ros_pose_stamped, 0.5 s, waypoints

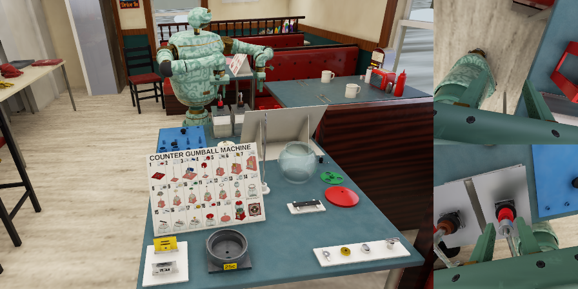R 473 -115 230, 0 0 -100, -49 -87 0, 34. L 413 265 179, 0 0 -100, 87 -49 0, 56. Base. Camera 1827 -1095 778, -73 51 -46, 59 81 -4
right_pose: {position: {x: 0.4734, y: -0.1149, z: 0.2297}, orientation: {x: -0.968, y: 0.252, z: 0.000, w: 0.001}}
right_gripper: {position: 0.0339}
left_pose: {position: {x: 0.4133, y: 0.2651, z: 0.1788}, orientation: {x: -0.863, y: -0.506, z: -0.002, w: 0.002}}
left_gripper: {position: 0.0558}
base: {forward: 0.0000, left: 0.0000, turn_left: 0.000}

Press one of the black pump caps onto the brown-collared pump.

right_pose: {position: {x: 0.4701, y: -0.1187, z: 0.2647}, orientation: {x: -0.968, y: 0.252, z: 0.000, w: 0.001}}
right_gripper: {position: 0.0519}
left_pose: {position: {x: 0.4132, y: 0.2649, z: 0.1789}, orientation: {x: -0.863, y: -0.506, z: -0.002, w: 0.002}}
